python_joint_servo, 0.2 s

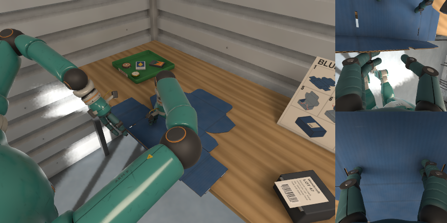R joints 131 36 -89 67 106 -86 -32, 593 -3 816, -2 0 -100, 0 100 0, 126, tips 0 -75 146, 12 74 147, -12 74 146. L joints 141 82 -97 136 -87 45 -2, 439 67 871, 26 -49 -83, -3 -87 50, 44, tips 0 31 145, 12 -32 147, -12 -29 146. Torso joints 305. Base. Camera 198 -435 1424, 52 55 -65, 73 -69 0
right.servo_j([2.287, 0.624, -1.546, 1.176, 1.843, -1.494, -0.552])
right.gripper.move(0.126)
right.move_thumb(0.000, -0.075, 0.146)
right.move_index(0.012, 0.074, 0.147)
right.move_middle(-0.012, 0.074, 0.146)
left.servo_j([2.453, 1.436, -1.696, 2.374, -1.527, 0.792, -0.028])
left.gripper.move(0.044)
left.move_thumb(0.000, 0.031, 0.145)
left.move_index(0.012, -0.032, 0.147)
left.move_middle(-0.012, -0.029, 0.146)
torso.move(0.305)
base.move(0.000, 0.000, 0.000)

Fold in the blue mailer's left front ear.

right.servo_j([2.273, 0.626, -1.548, 1.182, 1.843, -1.482, -0.556])
right.gripper.move(0.117)
right.move_thumb(0.000, -0.068, 0.148)
right.move_index(0.012, 0.071, 0.148)
right.move_middle(-0.012, 0.069, 0.148)
left.servo_j([2.364, 1.598, -1.668, 2.359, -1.255, 0.724, -0.363])
left.move_index(0.012, -0.031, 0.146)
